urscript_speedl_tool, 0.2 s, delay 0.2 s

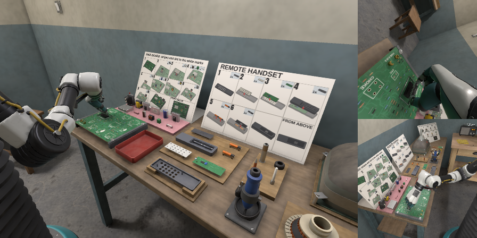R -363 403 830, 29 88 37, -78 0 62, 19, tips 15 23 124, 15 71 125, 6 45 63, -10 42 56, -22 41 51. Base. Camera 465, 0 48 88, 100 0 0

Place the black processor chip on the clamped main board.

speedl(in_tool([0.000, 0.002, 0.003, 0.00, 0.00, 0.00]), a=5)
rq_move(244)
set_thumb([0.000, 0.000, 0.000])
set_index([0.000, 0.000, 0.000])
set_middle([0.000, 0.000, 0.000])
set_ring([0.000, 0.000, 0.000])
set_little([0.000, 0.000, 0.000])
set_base([0.000, 0.000, 0.00])
